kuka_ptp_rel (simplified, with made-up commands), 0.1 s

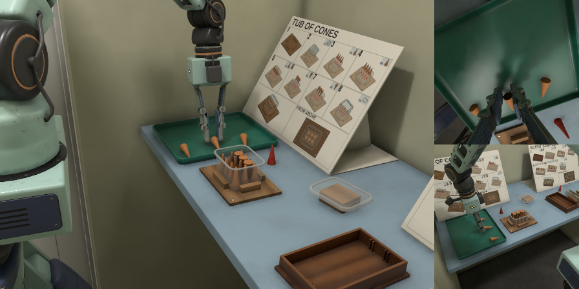R joints -60 49 -26 92 16 50 122, 435 314 33, 0 -17 -99, 100 -4 0, 19. Torso joints 346. Camera 128 -667 476, 28 86 -42, 95 -31 0

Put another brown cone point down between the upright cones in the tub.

PTP_REL {A1 2.91, A2 -4.11, A3 1.77, A4 4.10, A5 1.86, A6 -3.05, A7 -4.38}
GRIP(16.8)
